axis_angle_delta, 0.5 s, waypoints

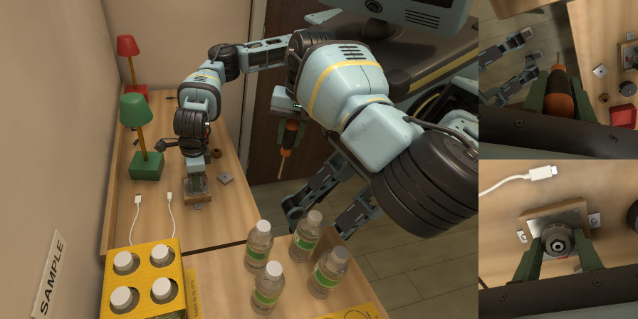R 553 -34 51, -1 0 -100, -10 -99 0, 42. L 343 79 252, 0 0 -100, 83 -55 0, 29. Base. Camera 651 497 631, -30 -68 -67, -94 34 7

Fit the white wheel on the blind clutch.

right position: 0.0 0.0 -0.5; gripper: 6.2
left position: 0.0 0.0 0.0; gripper: 0.0
base: 0.0 0.0 0.0
